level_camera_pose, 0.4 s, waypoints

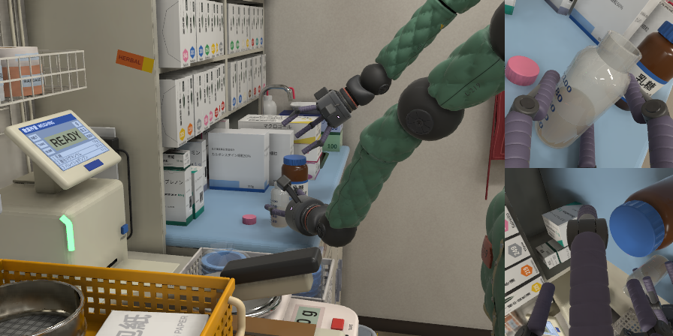R 108 282 1420, -80 60 7, 59 75 30, 86. L 71 425 1295, -40 10 91, 43 -86 28, 61. Camera 473, 0 25 97, 100 1 0
R527571605420560507559575530086 L518606574460510591543414528061

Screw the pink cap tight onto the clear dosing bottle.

R521569600435576507554540574077 L518605572460510591543414528057
